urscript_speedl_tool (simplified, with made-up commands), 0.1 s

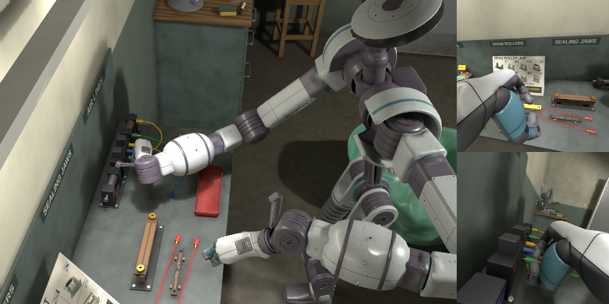R -293 1407 1445, -35 85 39, 14 -37 92, 0, tips 25 42 133, 27 70 135, 9 56 76. L 53 1128 808, -17 90 41, 93 1 36, 11, tips 24 -36 133, 26 -80 135, 9 -55 92. Base. Camera 1464, 4 68 73, 100 -5 0

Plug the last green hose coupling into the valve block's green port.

right: speedl(in_tool([0.023, -0.003, 0.009, -0.02, 0.02, -0.01]), a=5)
right: rq_move(255)
right: set_thumb([0.000, 0.000, 0.000])
right: set_index([0.000, 0.000, 0.000])
right: set_middle([0.000, -0.006, 0.017])
left: speedl(in_tool([0.000, 0.000, 0.000, 0.00, 0.00, 0.00]), a=5)
left: rq_move(230)
left: set_thumb([0.000, 0.000, 0.000])
left: set_index([0.000, 0.000, 0.000])
left: set_middle([0.000, 0.000, 0.000])
set_base([0.000, 0.000, 0.00])
